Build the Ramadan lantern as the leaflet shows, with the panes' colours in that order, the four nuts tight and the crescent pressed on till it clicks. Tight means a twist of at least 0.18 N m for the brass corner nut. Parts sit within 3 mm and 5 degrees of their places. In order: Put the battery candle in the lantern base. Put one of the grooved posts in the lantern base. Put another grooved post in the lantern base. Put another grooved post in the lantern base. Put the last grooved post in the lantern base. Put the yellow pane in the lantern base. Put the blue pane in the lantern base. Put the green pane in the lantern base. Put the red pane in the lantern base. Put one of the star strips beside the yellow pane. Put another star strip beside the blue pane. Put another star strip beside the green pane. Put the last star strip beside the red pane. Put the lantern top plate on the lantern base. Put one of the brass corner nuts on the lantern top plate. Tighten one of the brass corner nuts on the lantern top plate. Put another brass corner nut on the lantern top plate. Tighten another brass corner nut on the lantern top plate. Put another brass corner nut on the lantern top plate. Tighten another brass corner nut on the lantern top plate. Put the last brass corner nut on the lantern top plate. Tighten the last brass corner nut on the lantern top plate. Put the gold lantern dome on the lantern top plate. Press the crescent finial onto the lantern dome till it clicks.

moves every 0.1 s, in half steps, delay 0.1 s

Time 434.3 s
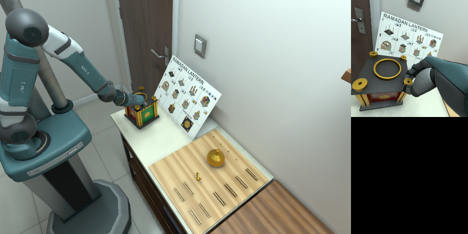C547 R461697446493593536598500521016t514531624i523560625m508564625e406571392

hold
Rt501515496i499494498m499493498
R500500497t500505499i499498500m499497500
R500498497t499499500i500501500m500501500
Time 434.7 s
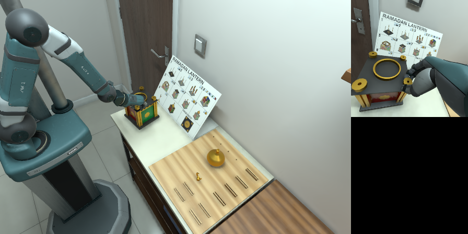C547 R461697445493593537598499520017t516531625i524561625m508564625e406571392

R500496497t499497500i500503500m500503500
R500492497t499495500i500505500m501505500
R498486499t500483499i501517499m500517500
R498482499t500473499i499528499m499526500
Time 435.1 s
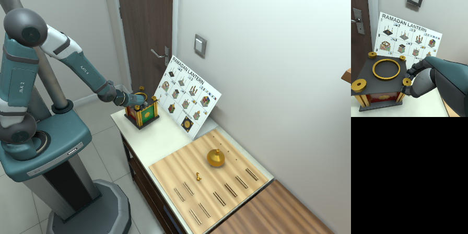C547 R461696445493593537598500520026t515526625i524566626m508569625e405570392

R500480500497498500500t500476499i499526499m499522500
R500478500486488501500i499515500
R501480498473476501500
R501484498458458503500t500498500
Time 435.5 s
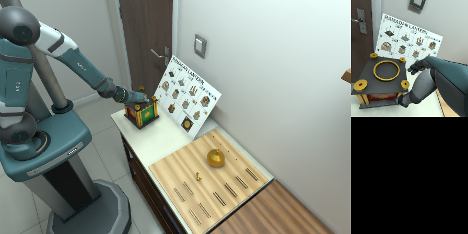C547 R461692445491595531597501525078t515501624i524594625m507593625e402568389

R501490496448442505500
R501490496444432507500m499500500
R500488494447426510500
R500486494451424513500
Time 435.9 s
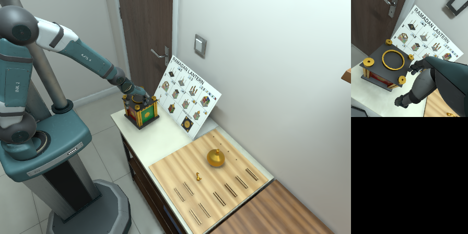C547 R461690442483598490579520558080t515499624i524594625m507594625e402568389

R498484493456424517500
R497486492458422522500
R497488492463422524500
R497490492473434522500
